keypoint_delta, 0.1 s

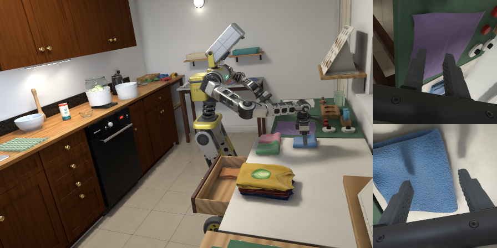R 573 655 1446, 11 98 14, -37 17 -91, 62. L 535 597 1928, 49 73 -47, 70 -65 -28, 24. Base. Camera 1501, -4 31 95, 99 14 0

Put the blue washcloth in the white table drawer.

R498512498502499505499501497 L500500500 B500500500
